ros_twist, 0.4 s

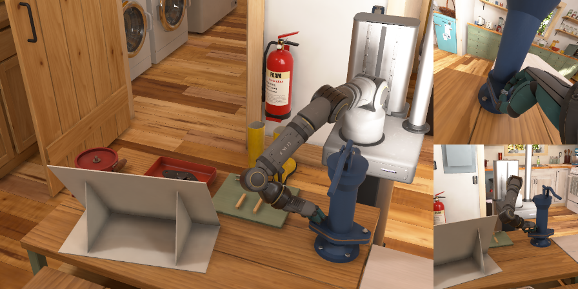R 505 -31 77, -44 31 -85, 29 94 19, 3, tips 15 28 89, 15 49 90, 5 37 59. Base. Camera 1646 207 1035, -77 -36 -53, -41 91 -2

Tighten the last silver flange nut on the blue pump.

twist: {linear: {x: 0.000, y: -0.005, z: -0.001}, angular: {x: -0.39, y: -0.11, z: -1.30}}
gripper: {position: 0.000}
thumb: {thumb_x: -0.001, thumb_y: 0.004, thumb_z: -0.001}
index: {index_x: 0.001, index_y: -0.005, index_z: -0.001}
middle: {middle_x: 0.000, middle_y: 0.000, middle_z: -0.007}
cmd_vel: {linear: {x: 0.000, y: 0.000}, angular: {z: 0.000}}
